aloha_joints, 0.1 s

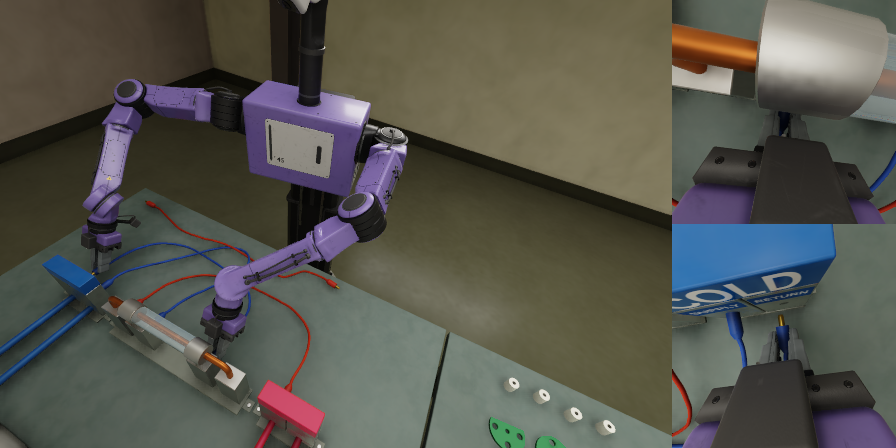R joints 112 89 37 105 50 46 -149, 479 -493 69, 44 -9 -89, -20 -98 0, 16. L joints 90 2 58 70 58 54 -123, 607 -42 72, 45 -10 -89, -20 -98 0, 16. Torso joints 820. Base. Camera 867 244 876, -71 -10 -70, -25 96 12
[1.573, 0.030, 1.005, 1.215, 1.012, 0.945, -2.145, 0.17, 1.963, 1.549, 0.654, 1.832, 0.866, 0.795, -2.601, 0.17, 0.820, 0.000, 0.000, 0.000]

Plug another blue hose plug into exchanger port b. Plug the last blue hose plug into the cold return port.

[1.577, 0.032, 1.000, 1.232, 1.010, 0.954, -2.137, 0.36, 1.966, 1.543, 0.657, 1.811, 0.900, 0.792, -2.630, 0.00, 0.820, 0.000, 0.000, 0.001]
